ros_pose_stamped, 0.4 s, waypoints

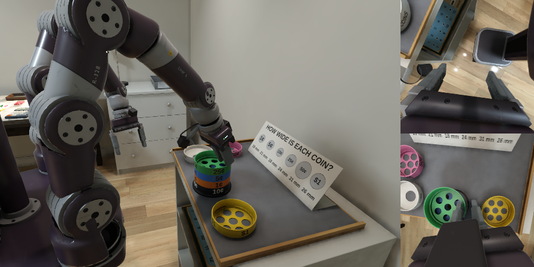R 446 -161 146, 43 -3 -90, -4 -100 1, 22. L 299 216 69, 3 -34 -94, -100 3 -5, 94. Camera 21 -601 486, 55 73 -40, 80 -60 1
right_pose: {position: {x: 0.4465, y: -0.1614, z: 0.1460}, orientation: {x: 0.975, y: -0.018, z: 0.221, w: 0.010}}
right_gripper: {position: 0.0218}
left_pose: {position: {x: 0.2986, y: 0.2157, z: 0.0687}, orientation: {x: 0.682, y: -0.711, z: 0.136, w: 0.107}}
left_gripper: {position: 0.0940}

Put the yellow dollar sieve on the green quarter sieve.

right_pose: {position: {x: 0.3995, y: -0.3031, z: 0.0862}, orientation: {x: 0.980, y: 0.034, z: 0.196, w: 0.000}}
left_pose: {position: {x: 0.2986, y: 0.2153, z: 0.0689}, orientation: {x: 0.682, y: -0.711, z: 0.136, w: 0.107}}
